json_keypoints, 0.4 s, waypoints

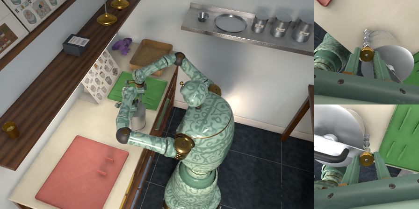R 541 -70 200, 0 0 -100, 65 -76 0, 30. L 515 96 199, 0 1 -100, 70 -71 -1, 27. Base. Camera -115 998 1556, 29 -59 -75, -88 -47 4
{"right": {"points": [541.3, -69.8, 320.3, 524.7, -50.6, 200.4, 556.9, -88.6, 200.2]}, "left": {"points": [514.9, 94.5, 318.7, 531.4, 78.9, 198.6, 498.5, 112.2, 198.9]}, "base": [0.0, 0.0, 0.000]}

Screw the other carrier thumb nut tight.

{"right": {"points": [541.6, -69.4, 320.7, 524.3, -46.5, 200.9, 557.6, -91.7, 200.6]}, "left": {"points": [515.2, 95.0, 318.0, 522.3, 88.9, 197.9, 508.2, 103.2, 198.1]}}
